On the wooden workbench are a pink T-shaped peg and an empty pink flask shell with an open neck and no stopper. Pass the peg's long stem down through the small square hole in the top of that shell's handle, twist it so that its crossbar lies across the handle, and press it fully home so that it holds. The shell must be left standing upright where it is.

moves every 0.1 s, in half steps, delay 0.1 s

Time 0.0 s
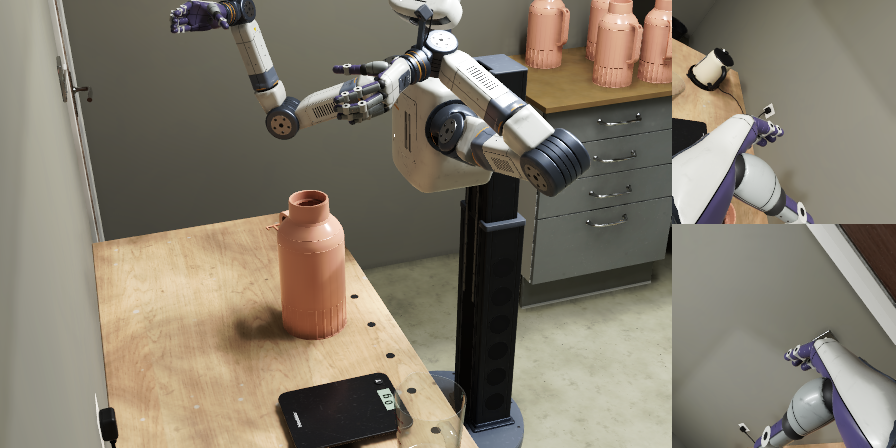C527 R414626764514507401405472484096t515488623i521606624m504606625r487607622l472604602e458709817 L497627636400507500499478597096t515512623i521394624m504394625r487393622l472396602e593657609

hold
B500504504
B500514514
B500528527
B500541539
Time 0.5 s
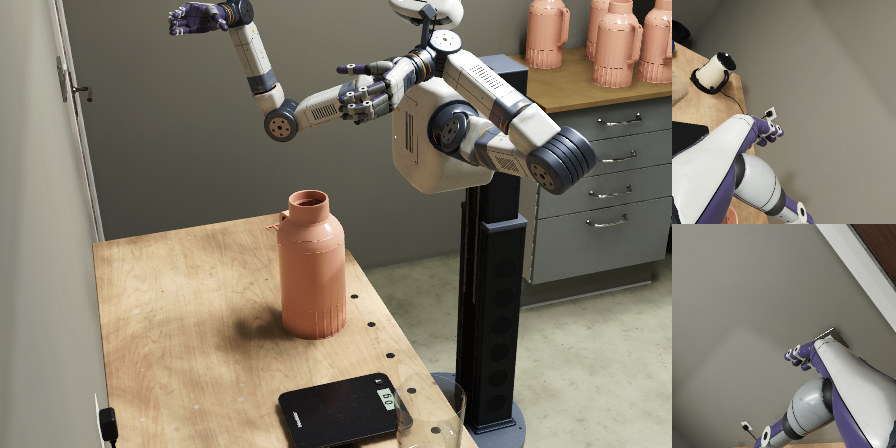C527 R414626754519506402406472481096t515488623i521606624m504606625r487607622l472604602e457709807 L502626630400508496494478597096t515512623i521394624m504394625r487393622l472396602e600657604

B502550548
B504556554
B506560557
B509557555
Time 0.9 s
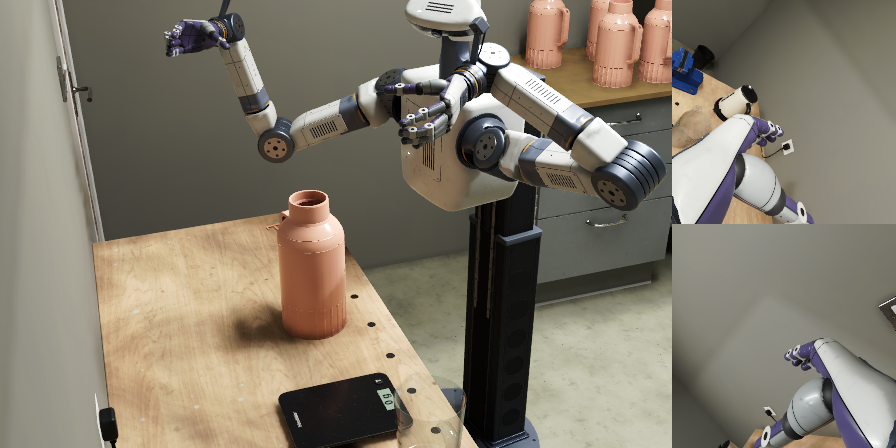C527 R422626704534507406410472465096t515488623i521606624m504606625r487607622l472604602e454709765 L529627595402507480479478595096t515512623i521394624m504394625r487393622l472396602e629657588

B510552551
B510543543
B510533534
B507520521
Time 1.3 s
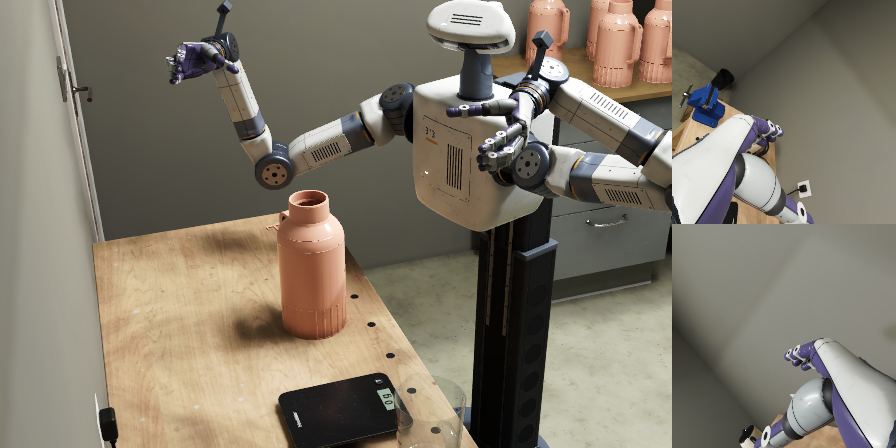C527 R432626663546507412416472453096t515488623i521606624m504606625r487607622l472604602e454709729 L552627570406507467467477591096t515512623i521394624m504394625r487393622l472396602e651657577

hold
hold
hold
hold
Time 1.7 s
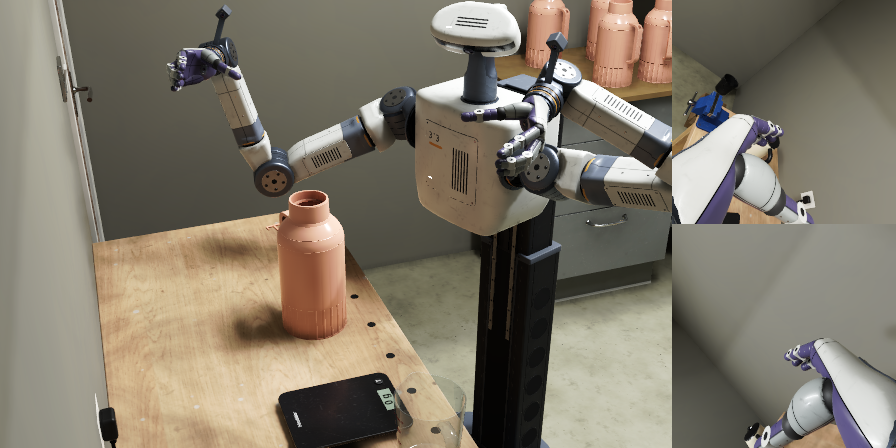C527 R432626662547506412416472453096t515488623i521606624m504606625r487607622l472604602e455709726 L553626570406507466465478591096t515512623i521394624m504394625r487393622l472396602e653657576

hold
hold
hold
hold
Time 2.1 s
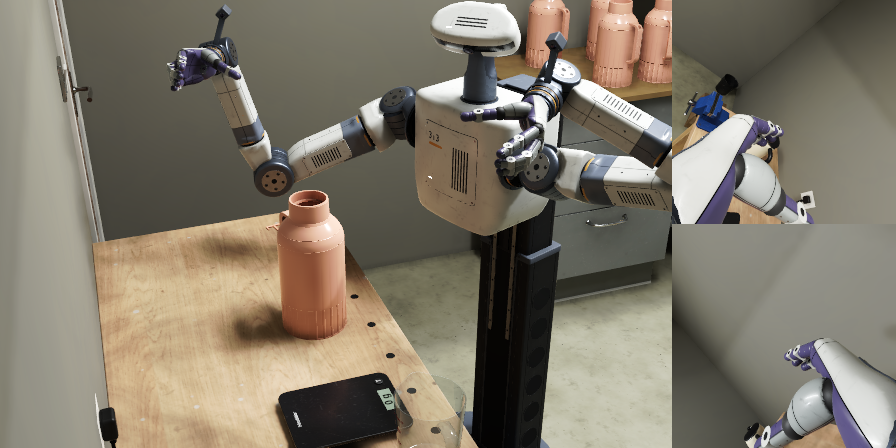C527 R432626660547507412416472453096t515488623i521606624m504606625r487607622l472604602e455709726 L554627568406507466465478591096t515512623i521394624m504394625r487393622l472396602e653657576

hold
Rm500498500
Ri498500500m500481499r500489501l500498501
Ri496500500m500456485r500458494l502476507
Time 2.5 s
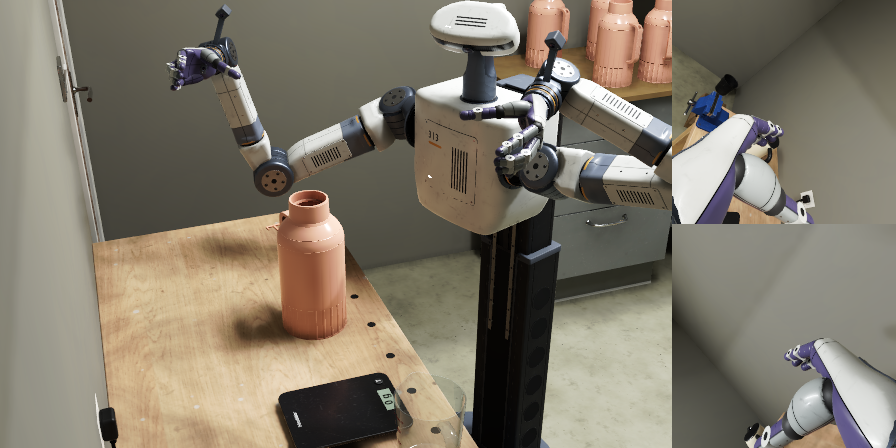C527 R432626661547507412416472453096t515488623i521606624m504602625r487605622l472604602e455709726 L554627569406507466465478591096t515512623i521394624m504394625r487393622l472396602e653657576

Ri495500500m502444462r502436467l506446496
Rm502457456r503448447l507438468
Ri498500500m502481468r502475456l504461454
Rr501496478l502487465
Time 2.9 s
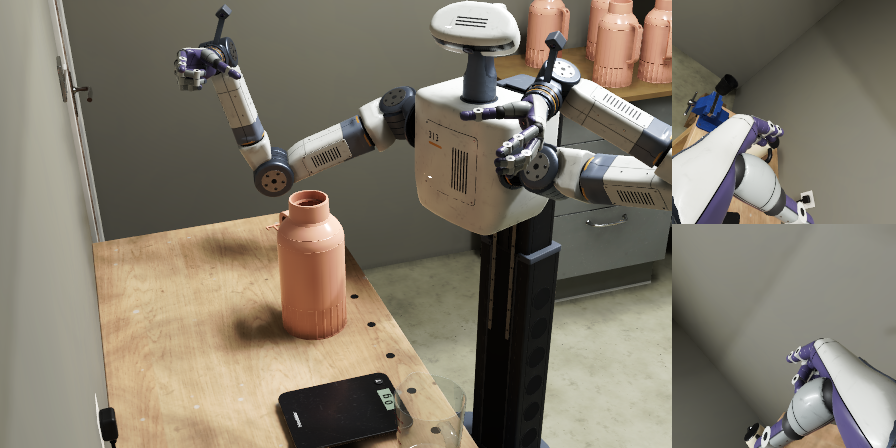C527 R432626661547507412416472453071t515488623i516604624m506544582r490540575l478538577e455709726 L553627569406507466465478591096t515512623i521394624m504394625r487393622l472396602e653657576

Rm500499494l500500483
Rm500500495r500500495l501500494
hold
R502500500500498498500r500501497
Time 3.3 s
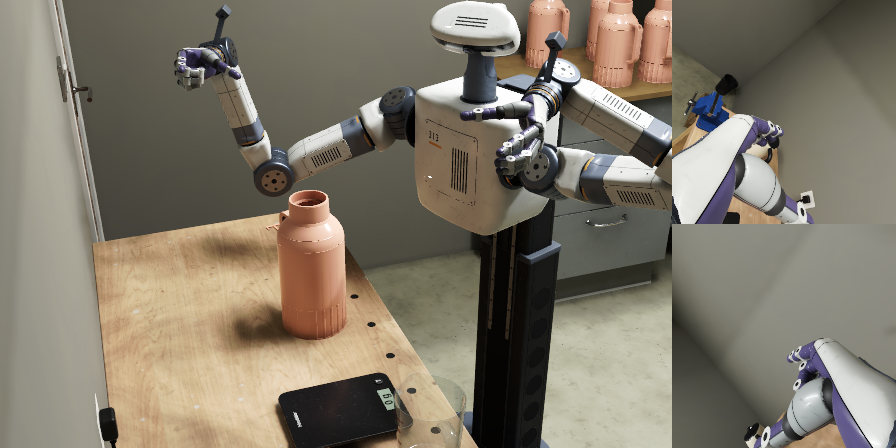C527 R432626661547507412416472453072t515488623i516605624m506544575r490540567l479539560e455709726 L554627569406507466465478591096t515512623i521394624m504394625r487393622l472396602e653657576

R506500499501498494500l500500499e500500510
R508502499500496490500e499500520
R512502498500494484500e498500529
R516504498501494480500e499500533
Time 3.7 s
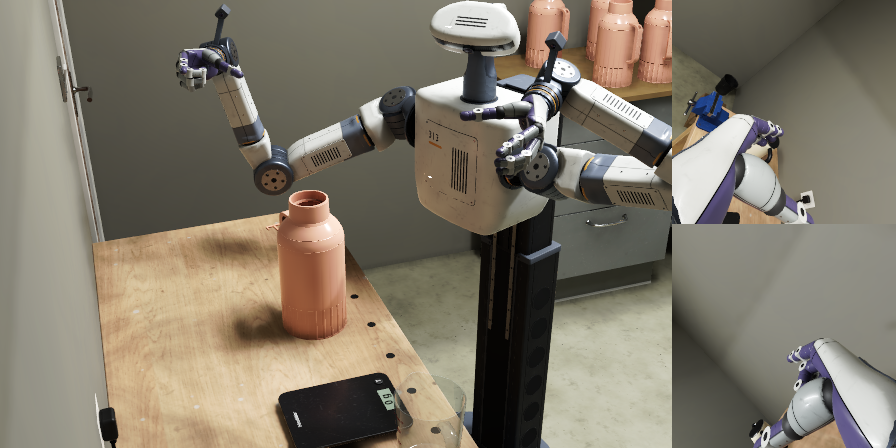C527 R434626660550503414416479450072t515488623i516605624m506544574r490540567l479539560e454709729 L554627569406507466465478591096t515512623i521394624m504394625r487393622l472396602e653657576

R518504497502492475500e500498538
R519508495503490469500e501496546
R521514495502488463500e502496552
R521518495505488457500e503492558
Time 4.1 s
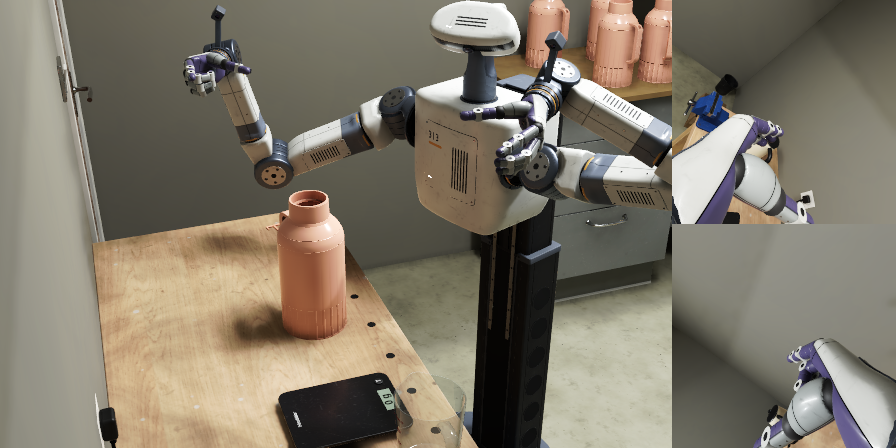C527 R438627659556492417417499444072t515488623i516605624m506544574r490540567l479539560e455708739 L554627569406507466465478591096t515512623i521394624m504394625r487393622l472396602e653657576

R521522493507488452500e506488562
R521530491510488446500e508486568
R519538491511488438500e511484573
R515544494513490429500e516480574
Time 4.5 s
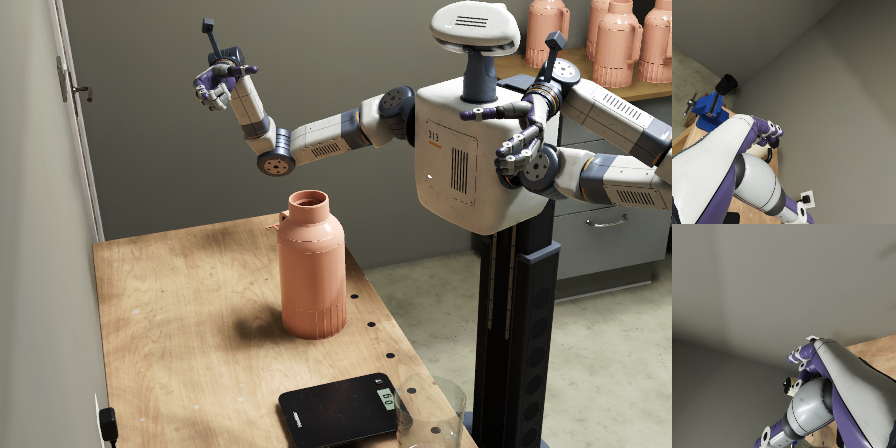C527 R443633658556474421429534438072t515488623i516605624m506544574r490540567l479539560e456705753 L554627569406507466465478591096t515512623i521394624m504394625r487393622l472396602e653657576

R509554495516492423500e518472576
R505562495517496416500e522470578
R500572500518500408500e526464577
R497580505521504402500e530458576
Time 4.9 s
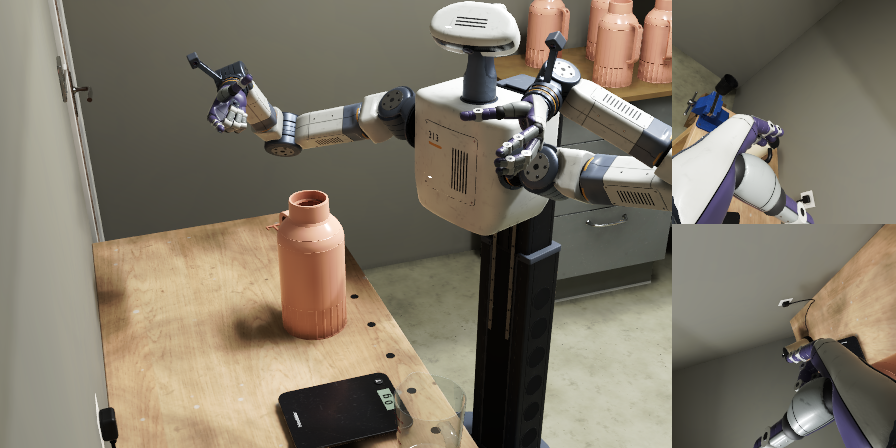C527 R443645657536454419467575443072t515488623i516605624m506544574r490540567l479539560e461699770 L554627569406507466465478591096t515512623i521394624m504394625r487393622l472396602e653657576

R492590511522508395500e534452574
R485598519522514391500e537450569
R482606529521522387500e543444570
R482614539521528385500e547442566
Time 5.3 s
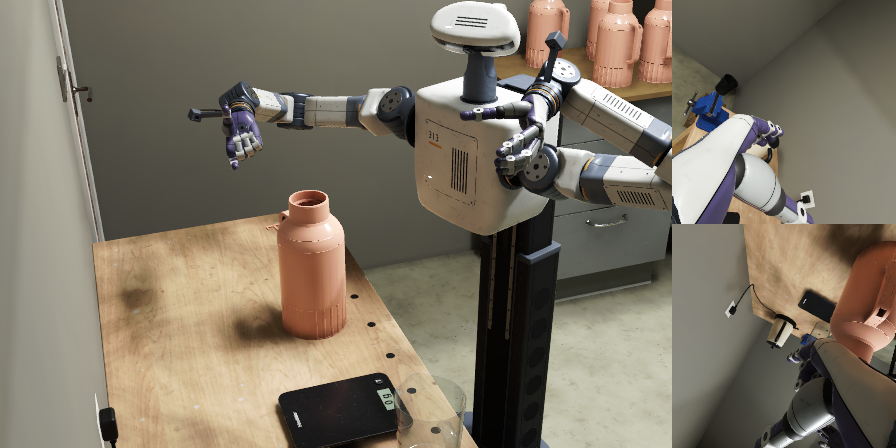C527 R439666660488457410531584456072t515488623i516605624m506544574r490540567l479539560e470688786 L553627569406507466465478591096t515512623i521394624m504394625r487393622l472396602e653657576

R481614549521534385500e545436558
R483618561518542384500e548432551
R487618575516550384500e550430547
R493616586515556386500e552428538
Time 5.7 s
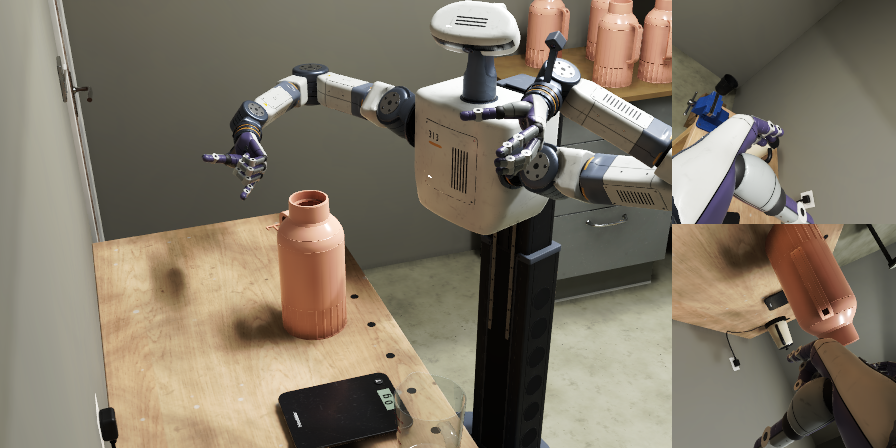C527 R433693673441501419573542447072t515488623i516605624m506544574r490540567l479539560e480674797 L554627569406507466465478591096t515512623i521394624m504394625r487393622l472396602e653657576

R497608596511562391500e554424532
R504602603508568396500e552426524
R510590606505572404500e551430518
R515580611502576411500e552428512
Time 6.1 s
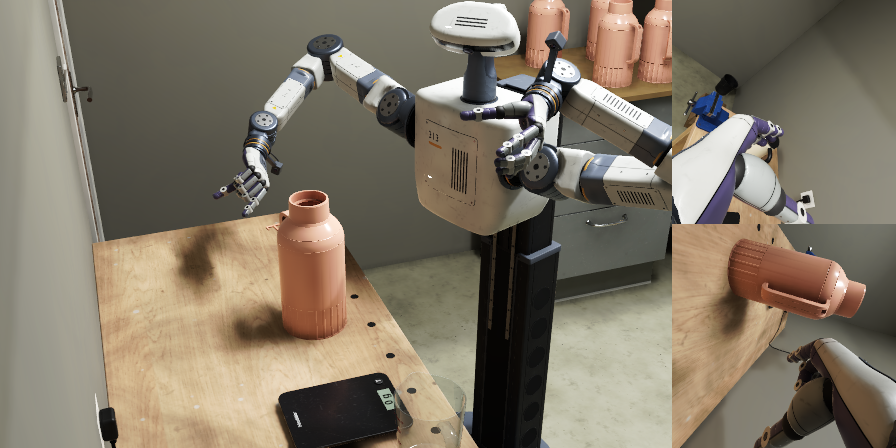C527 R433717697432558455551493414072t515488623i516605624m506544574r490540567l479539560e491658803 L554627569406507466465478591096t515512623i521394624m504394625r487393622l472396602e653657576

R521570610502576419500e547430503
R525560607501578429500
R528550605498578436500
R530540601497576444500
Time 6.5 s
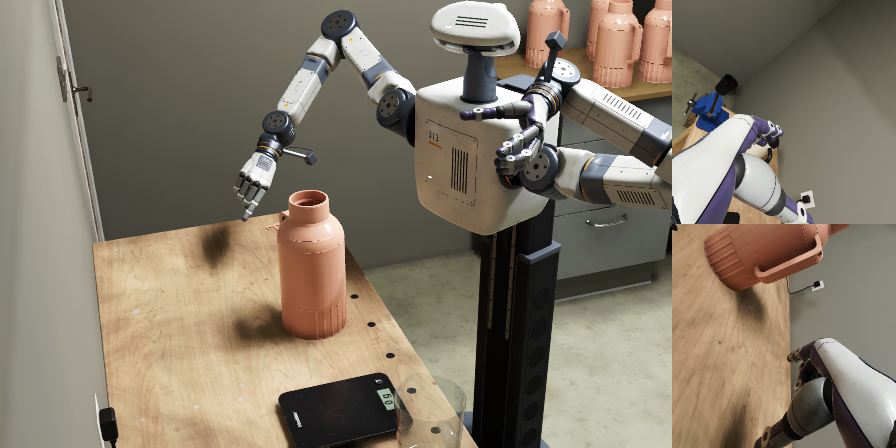C527 R440732722459590487486480403072t515488623i516605624m506544574r490540567l479539560e502645803 L554627569406507466465478591096t515512623i521394624m504394625r487393622l472396602e653657576

R529530593497572454500
R530524586498568460500
R528518579499562466500
R527514569500556472500e522458482
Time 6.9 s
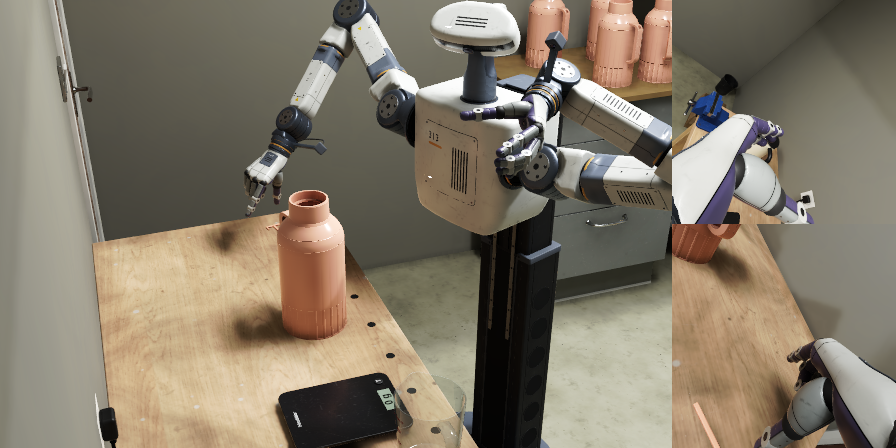C527 R447738741485599499436489424072t515488623i516605624m506544574r490540567l479539560e510635801 L554627569406507466465478591096t515512623i521394624m504394625r487393622l472396602e653657576

R523510557499550478500e518464483
R519506546498540484500e514472486
R516504536498530488500e513478490
R512502526501522492500
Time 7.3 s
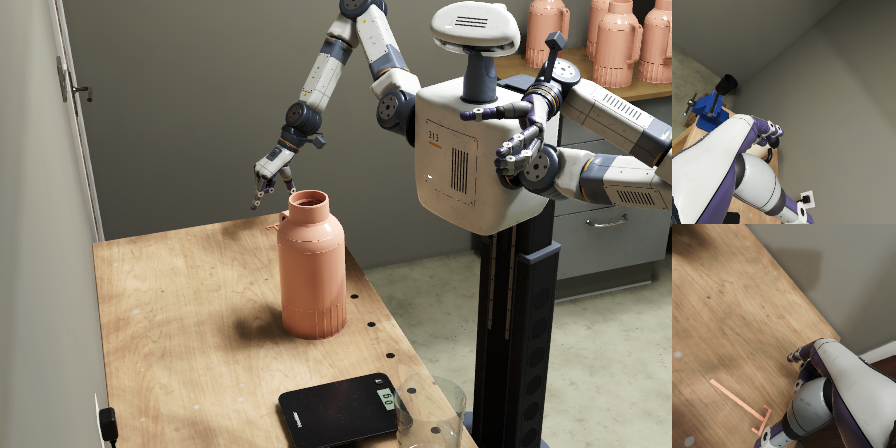C527 R452740751498600500415498448072t515488623i516605624m506544574r490540567l479539560e513629799 L554627569406507466465478591096t515512623i521394624m504394625r487393622l472396602e653657576

R506502515501512496500
R503500506
R500500500500502500500
hold
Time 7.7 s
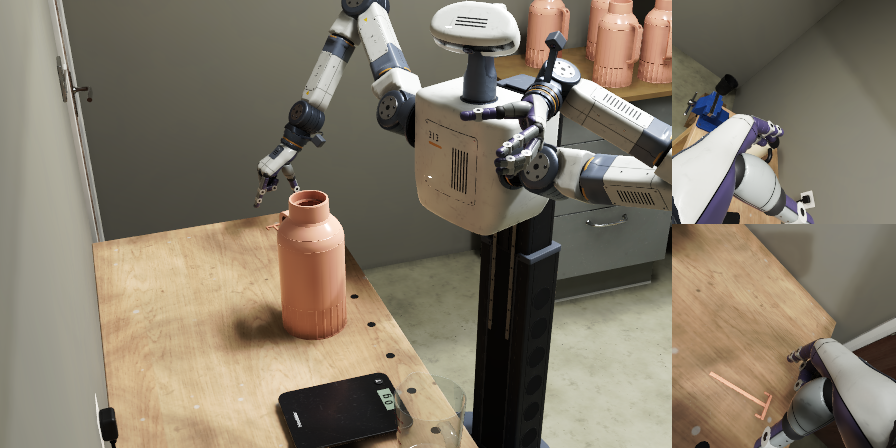C527 R453740754500600500412500453072t515488623i516605624m506544574r490540567l479539560e514628798 L554627569406507466465478591096t515512623i521394624m504394625r487393622l472396602e653657576

hold
R500504500t500504501i499496501
R498512500t500512501i499489501
R498522500t500511501i500489501
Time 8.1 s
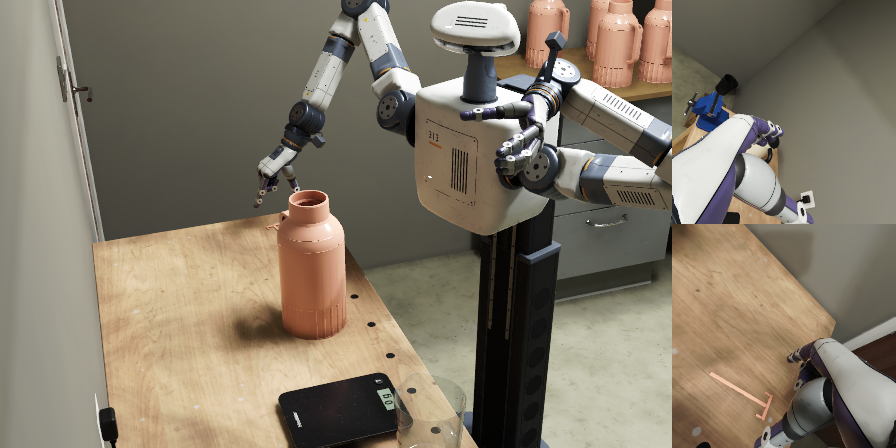C527 R453741753500600500412500453065t515492624i515600625m506544574r490540567l479539560e513629799 L554627569406507466465478591096t515512623i521394624m504394625r487393622l472396602e653657576

R498528498t500512499i500487496
R498532498500498500500t500510494i500487489
R496534499t500512487i501486483
R496536499t500512484i501489486
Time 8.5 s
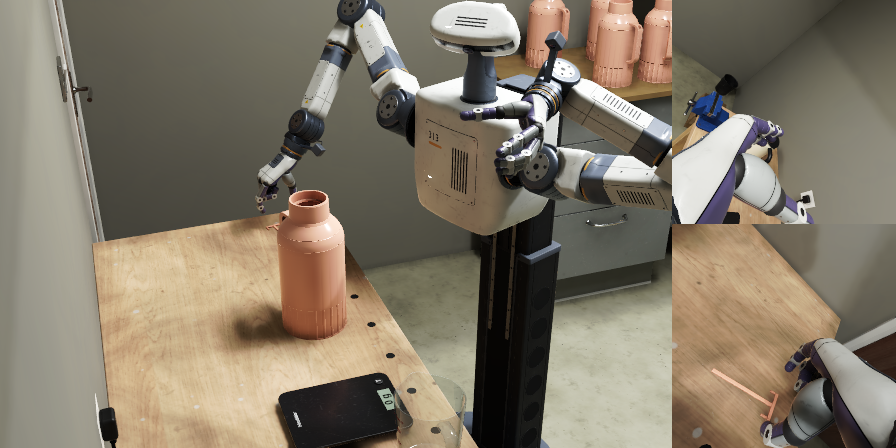C527 R452748753500600500412500452039t515508619i515581615m506544574r490540567l479539560e510636802 L554627569406507466465478591096t515512623i521394624m504394625r487393622l472396602e653657576

R498536498t501511488i502490493
R498536500t501513493i501490498
R498534500i501488500
R498532500t501511499i500495500
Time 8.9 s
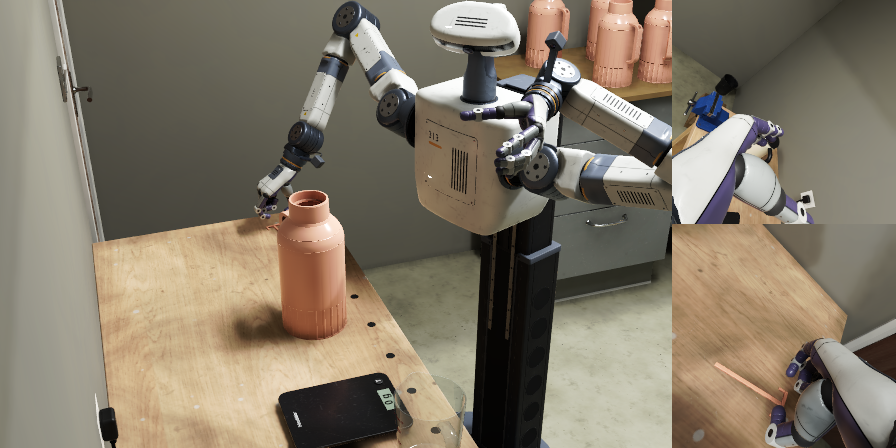C527 R452755753500600500412500452018t517523607i517568608m506544574r490540567l479539560e507644805 L554627569406507466465478591096t515512623i521394624m504394625r487393622l472396602e653657576

R500530498i501495500
R500526498
R500522500t500499500i500499500
R500520500t500499499i501494498m500500499r500500498l500500499
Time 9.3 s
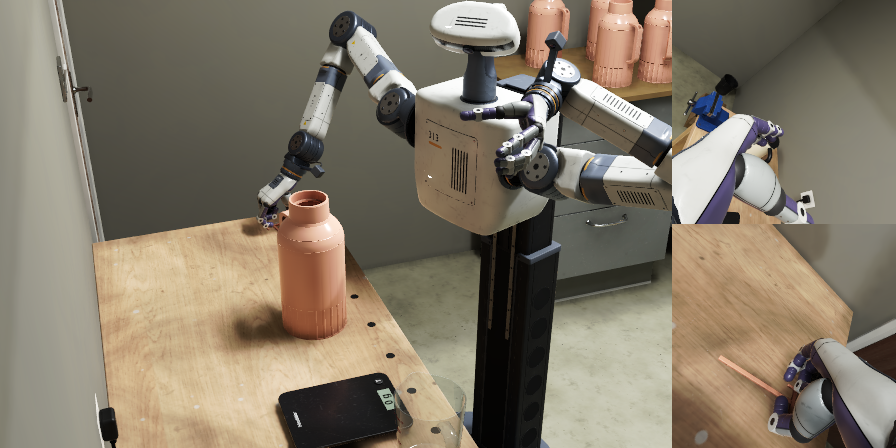C527 R452761753500600500412500452009t517530607i518564608m506544574r490540567l479539560e505650807 L554627569406507466465478591096t515512623i521394624m504394625r487393622l472396602e653657576

R500516500t501500500i500499500m501500500r500500499l500501500
R500510500t501504498i501495498m500500499r500500499l500500499
R500506500t501512496i501490496m500500497r500500497l501501498
Rt500501501i500501501m500500501r500500501l500500501
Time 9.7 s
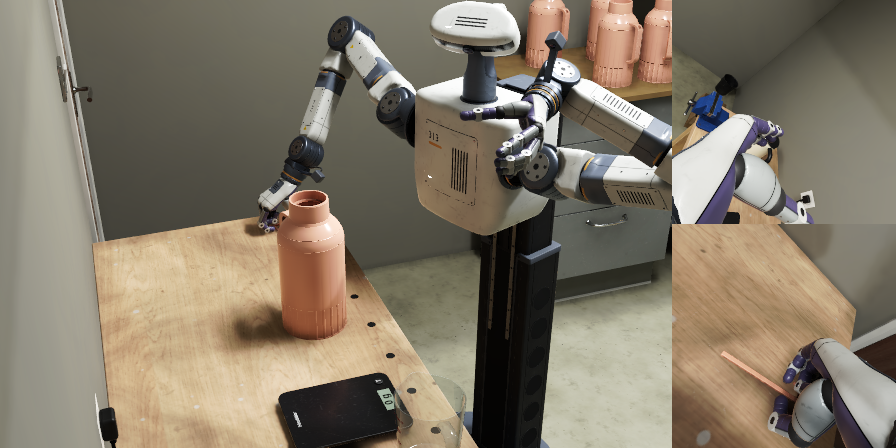C527 R452764753500600500412500452003t518533605i519559606m506544573r490540565l479539558e504652807 L554627569406507466465478591096t515512623i521394624m504394625r487393622l472396602e653657576

Rt499498502i499504502
Rm500500502l500500502
hold
hold
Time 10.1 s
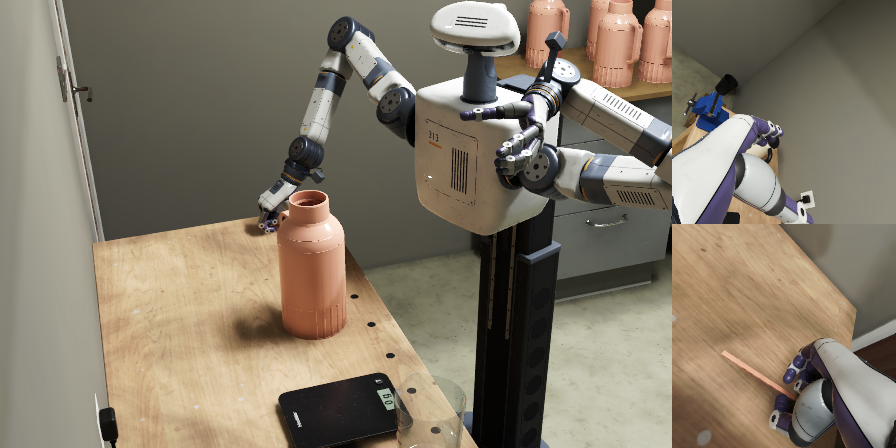C527 R452764753500600500412500452007t517531607i518563608m506543574r490540566l479539560e504652807 L554627569406507466465478591096t515512623i521394624m504394625r487393622l472396602e653657576

R500502500
R500506500
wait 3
Rt500505500i500496501
hold
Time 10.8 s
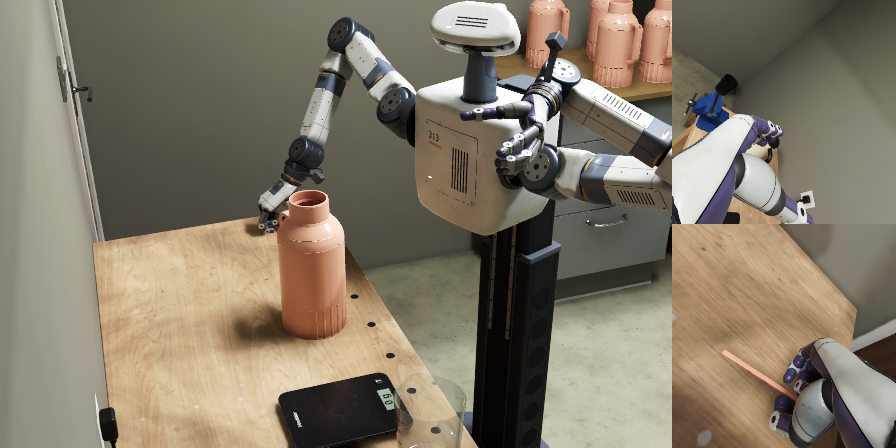C527 R452764753500600500412500453007t517531606i518562607m506543574r490540566l479539560e504653807 L554627569406507466465478591096t515512623i521394624m504394625r487393622l472396602e653657576

Ri500495500
Rt500502500i500495500
Ri500495500
Rt500496500i500495500
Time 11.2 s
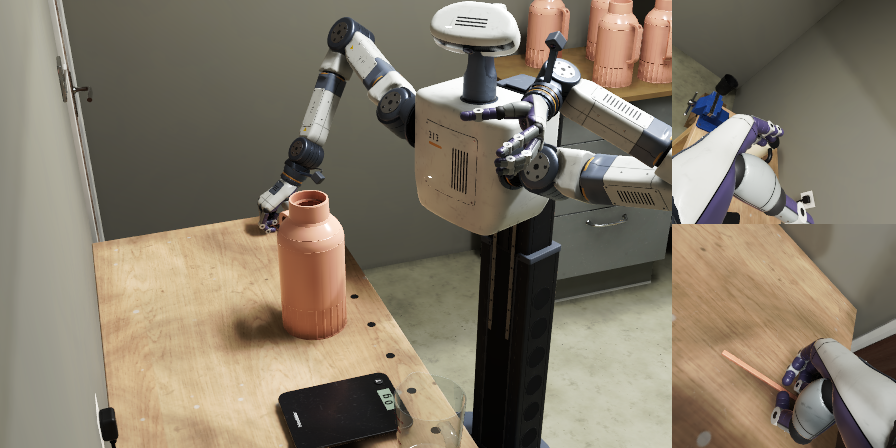C527 R452764753500600500412500453000t517536607i518557608m506543574r490540566l479539560e504653807 L554627569406507466465478591096t515512623i521394624m504394625r487393622l472396602e653657576

Ri500495500
Rt500499500i500499500
Rt500503499i500499499m500500499r500500499l500500499
Rt501506498i501498499m500500497r500500497l500500497
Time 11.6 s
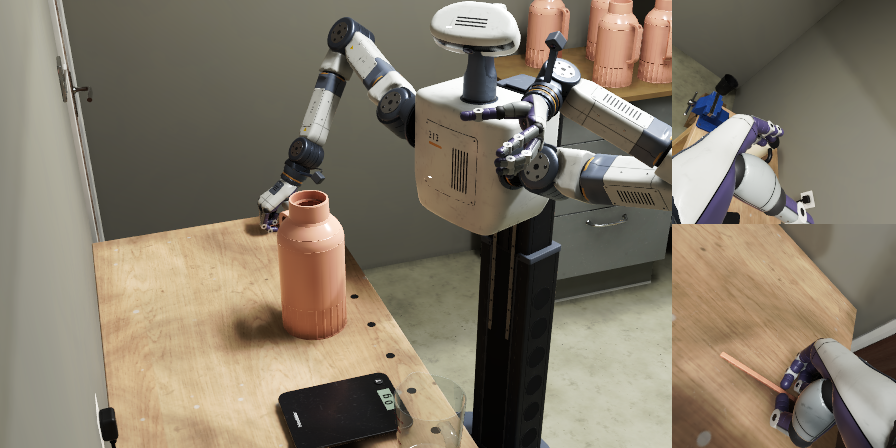C527 R452764753500600500412500453000t517533607i519553607m506543574r490540566l479539560e504653807 L554627569406507466465478591096t515512623i521394624m504394625r487393622l472396602e653657576

Rl501500497
Rm500500497r500500497
Ri500497499m500500497r500500497l501501498
Rt500504499m500500497l500500498
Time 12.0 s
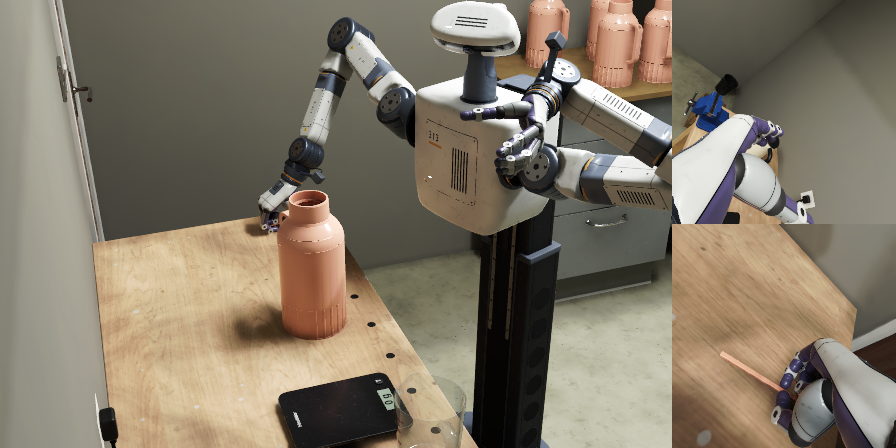C527 R452764753500600500412500453000t518536606i520553607m506543570r490540563l479539557e504653807 L554627569406507466465478591096t515512623i521394624m504394625r487393622l472396602e653657576

Rm500500497r500500497l500500498
Rl501499499
Ri500498499
hold
hold
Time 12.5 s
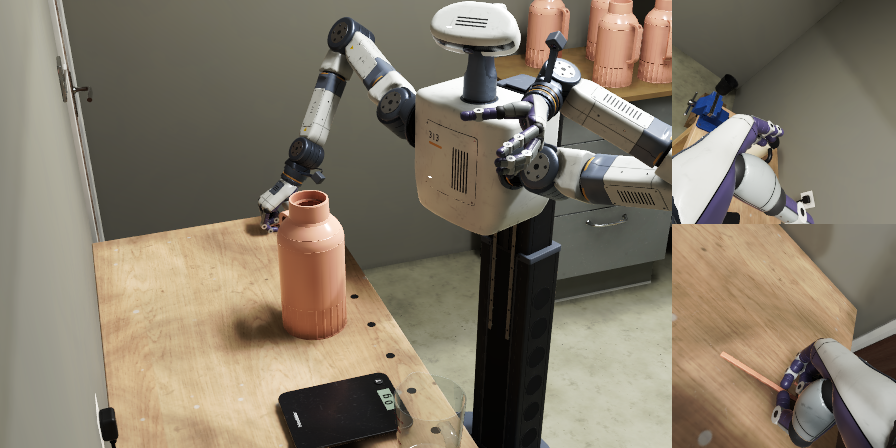C527 R452764753500600500412500452000t517536606i519553607m507543567r490540560l479539555e504653807 L554627569406507466465478591096t515512623i521394624m504394625r487393622l472396602e653657576

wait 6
R500500502
R500496502
R500490500
R500484500l500499501
R500476500
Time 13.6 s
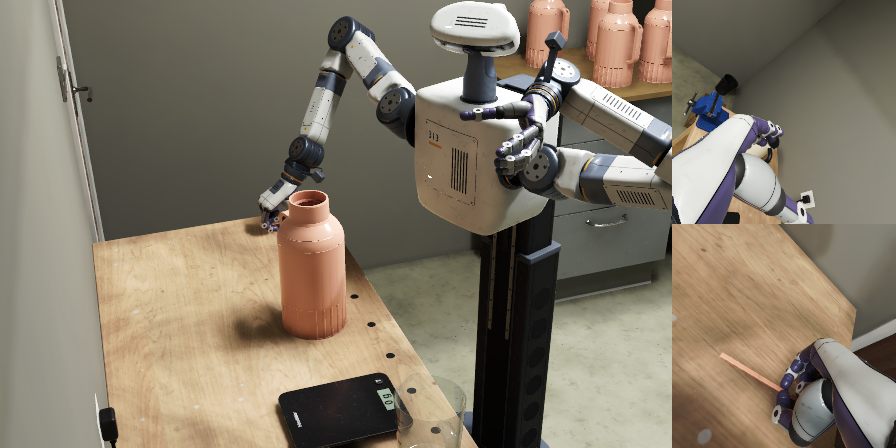C527 R452763753500600500412500452000t517536606i519554608m507543567r490540560l479539555e505651807 L553627569406507466465478591096t515512623i521394624m504394625r487393622l472396602e653657576

R500470500
R500466500
R500464500l500499500
R498470500
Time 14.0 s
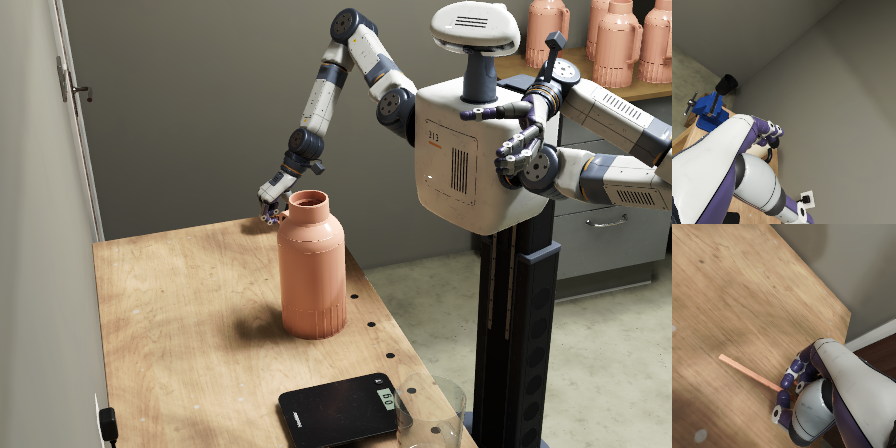C527 R452756753500600500412500452000t517536606i519554608m507543567r490540560l479538555e507644805 L554627569406507466465478591096t515512623i521394624m504394625r487393622l472396602e653657576

R500480498
hold
R500498500
hold
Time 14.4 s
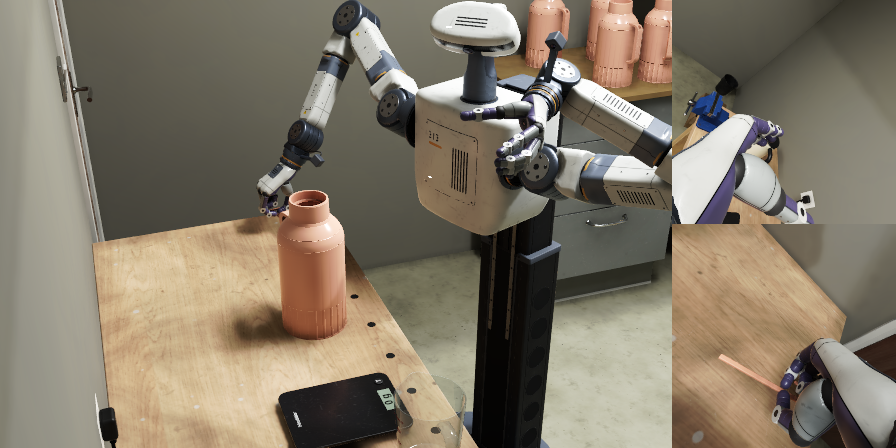C527 R452752753500600500412500452000t517536606i519554608m507543567r490540560l479537555e508641804 L554627569406507466465478591096t515512623i521394624m504394625r487393622l472396602e653657576

hold
R499492494498496502500
R498482486497490507500
R496468476496484513500
R497458468493478519500
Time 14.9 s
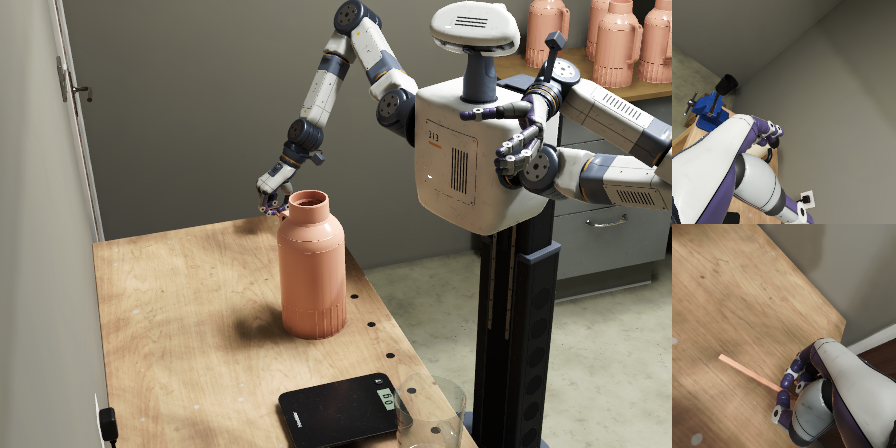C527 R451750751497600498414496448000t517536606i519554608m507543567r490540560l479537555e511641805 L553627569406507466465478591096t515512623i521394624m504394625r487393622l472396602e653657576

R496450462491474522500
R496448460491472522500
R496448458491472522500
R496448458489472522500
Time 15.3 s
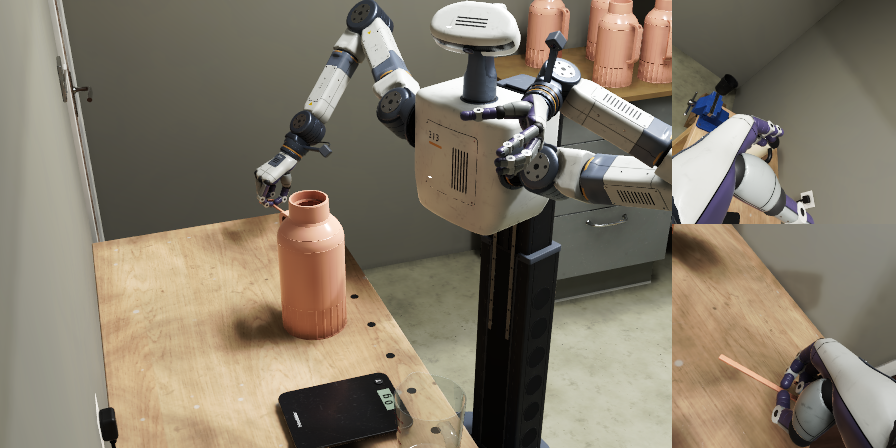C527 R450739742482598491428480433000t517536606i519554608m507543567r490540560l479537555e520643808 L554627569406507466465478591096t515512623i521394624m504394625r487393622l472396602e653657576

R494450460489472522500
R494448460490472524500
R494448460492472524500
R494448458491472522500
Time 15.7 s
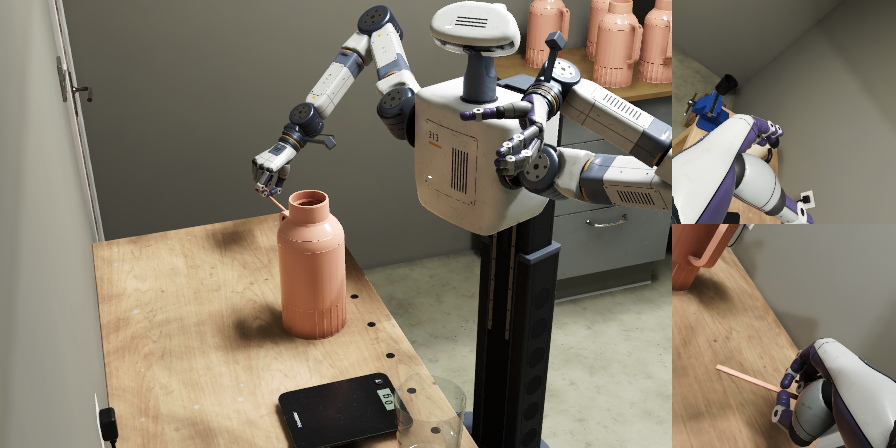C527 R448727733469593479448465422000t517537606i519554608m507543567r490540560l479537555e525649811 L554627569406507466465478591096t515512623i521394624m504394625r487393622l472396602e653657576

R494448458489472522500
R494448460489472522500
R496450462490472524500e500548510
R498454462490472524500e493552509
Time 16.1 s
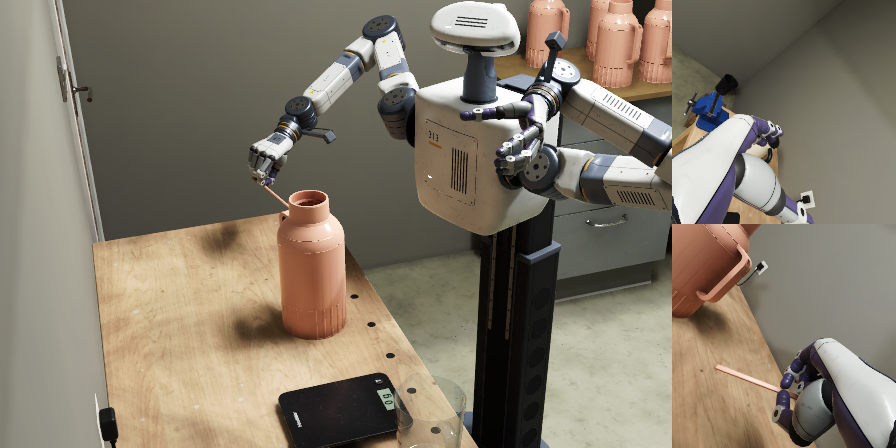C527 R447716724460585465472453416000t517536606i519554608m507543567r490540560l479537555e526657813 L554627569406507466465478591096t515512623i521394624m504394625r487393622l472396602e653657576

R502458463491472522500e491550509
R507462465491472522500e487548506
R511466464491472522500
R511468466489472522500
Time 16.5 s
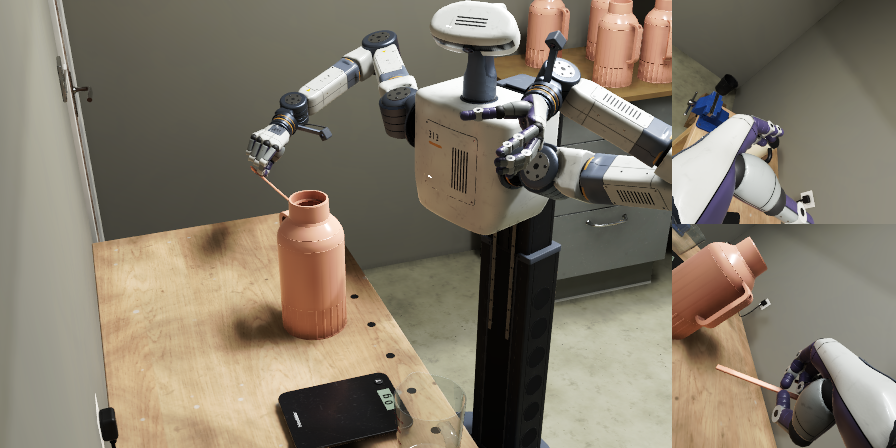C527 R447706715455575451499444417000t517536606i519554608m507543567r490540560l479537555e524667815 L554626569406507466465478591096t515512623i521394624m504394625r487393622l472396602e653657576

R511468466489472522500
R511466466492472524500
R511466466492470524500
R511466466491470522500
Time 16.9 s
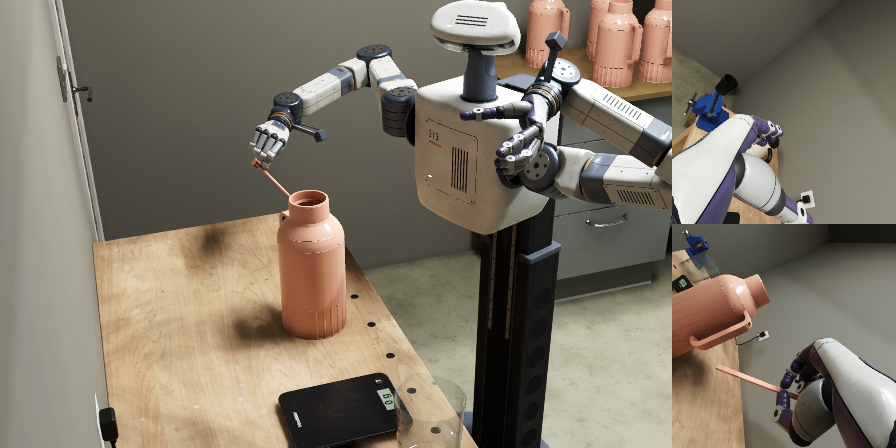C527 R450699707455563437526441423000t517536606i519554608m507543567r490540560l479537555e518675814 L554627569406507466465478591096t515512623i521394624m504394625r487393622l472396602e653657576

R511468466491472522500
R509468466491474522500
R509466464489472522500
R509466464489472522500
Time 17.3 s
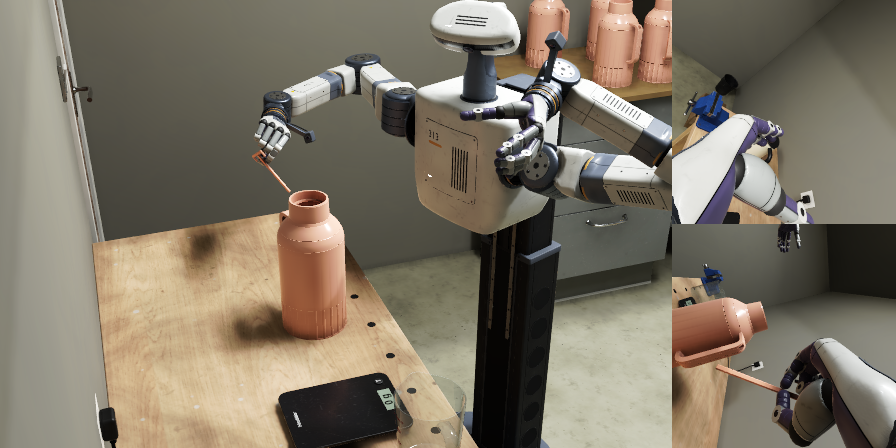C527 R452691699460551424551443435000t517536606i519554608m507543567r490540560l479537555e508679812 L554627569406507466465478591096t515512623i521394624m504394625r487393622l472396602e653657576

R511470464491472522500
R511472464491472522500
R513478464492472524500
R513484464492472524500
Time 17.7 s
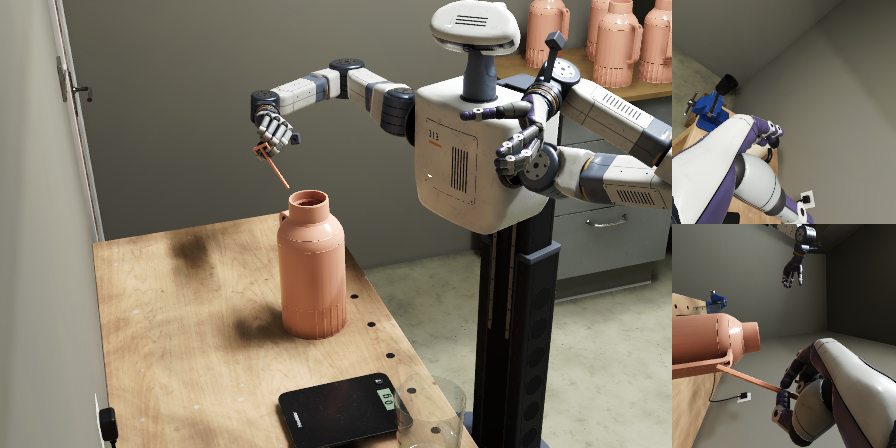C527 R455684691470540413572450452000t517536606i519554608m507543567r490540560l479537555e497679807 L554627569406507466465478591096t515512623i521394624m504394625r487393622l472396602e653657576

R513490464489472522500
R511492464489472522500
R513492464491470522500
R515490463491472522500
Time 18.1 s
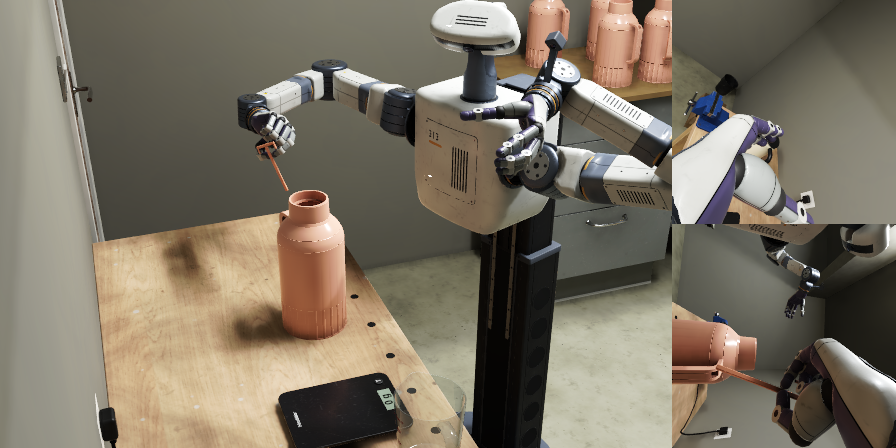C527 R458681683483529406588461472000t517536606i519554608m507543567r490540560l479537555e485677801 L554627569406507466465478591096t515512623i521394624m504394625r487393622l472396602e653657576

R514490461491472522500
R512492460492472524500
R512492460492472524500
R512492458491472522500
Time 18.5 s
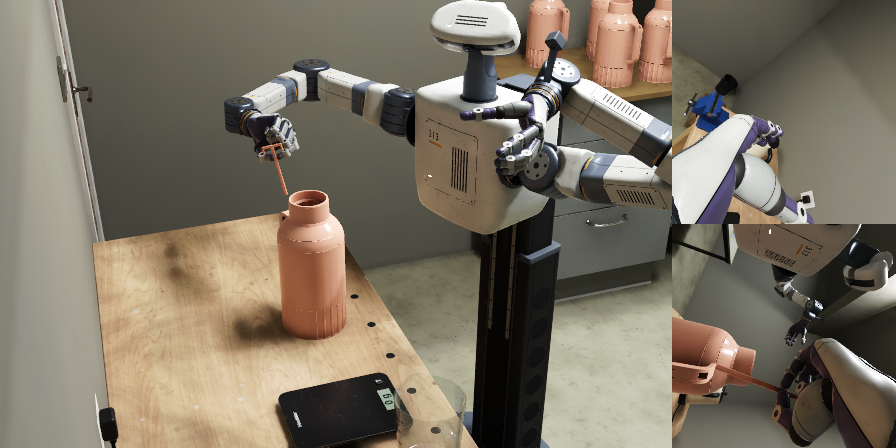C527 R462679675499521402597475494000t517536606i519554608m507543567r490540560l479537555e473674791 L554627569406507466465478591096t515512623i521394624m504394625r487393622l472396602e653657576

R511496456493474521500
R511498456493476519500
R511498464494482515500
R508500474495488509500
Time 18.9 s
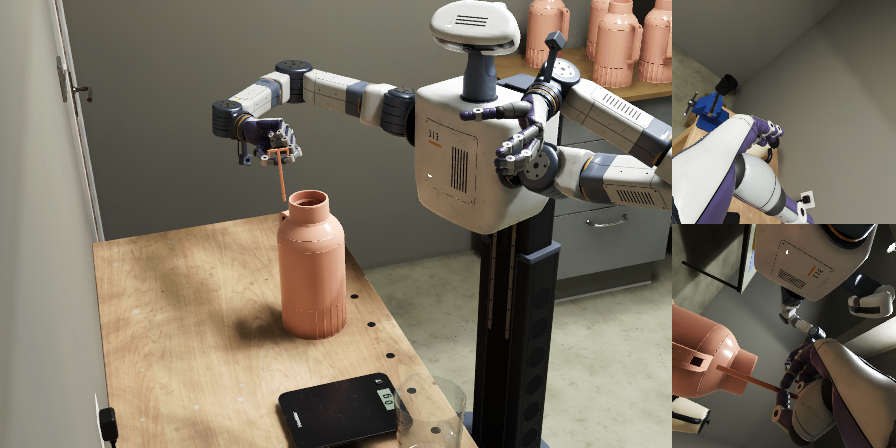C527 R465678665515517403599490514000t517536606i519554608m507543567r490540560l479537555e464671780 L553627569406507466465478591096t515512623i521394624m504394625r487393622l472396602e653657576

R504500487
R502500498500498502500
R500500502500500502500
hold
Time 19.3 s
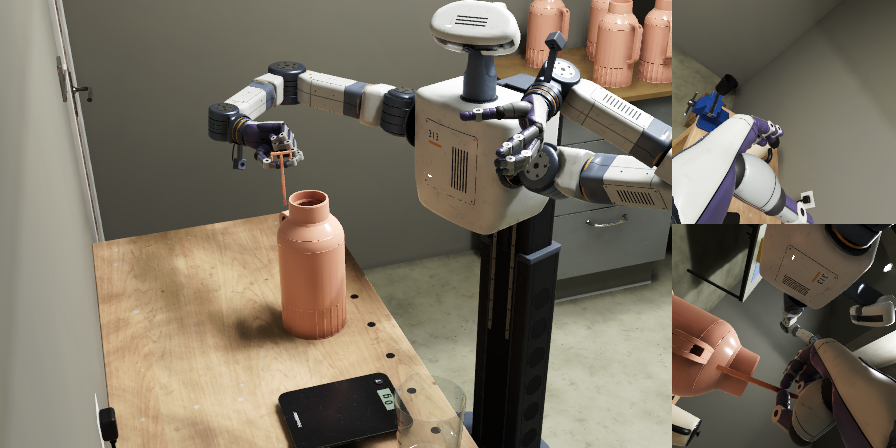C527 R466678663519516403598494518000t517536606i519554608m507543567r490540560l479537555e463671778 L554627569406507466465478591096t515512623i521394624m504394625r487393622l472396602e653657576

hold
R500502500504502499500
R498504502508504501500
R499506506512504502500
